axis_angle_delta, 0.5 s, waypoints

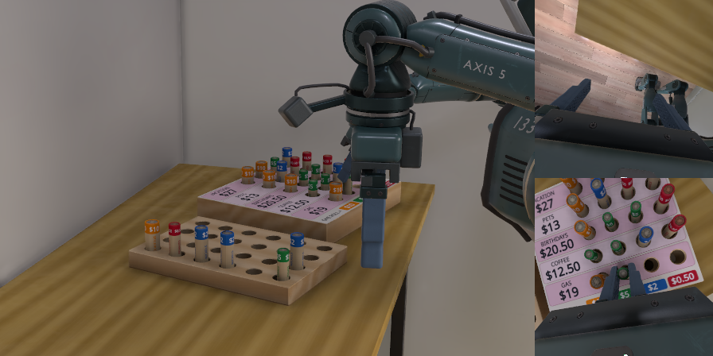R 382 -411 86, 41 -25 -88, -51 -86 0, 17. L 328 432 264, 0 0 -100, 0 -100 0, 110. Base. Camera 328 1312 583, 12 -95 -28, -99 -13 0

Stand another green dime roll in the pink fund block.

right position: -0.1 0.0 -2.0; gripper: 0.0
left position: 0.0 0.0 0.0
base: 0.0 0.0 0.0
